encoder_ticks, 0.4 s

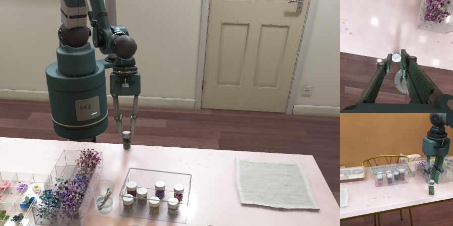R joints -2 16 153 -7 78 -150, 605 -17 839, 21 -11 -97, -46 -89 0, 30. Torso joints 103. Camera 1634 -505 1524, -73 49 -48, 54 84 3
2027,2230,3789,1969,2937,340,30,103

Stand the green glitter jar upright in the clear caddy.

2036,2241,3781,1985,2961,327,0,103
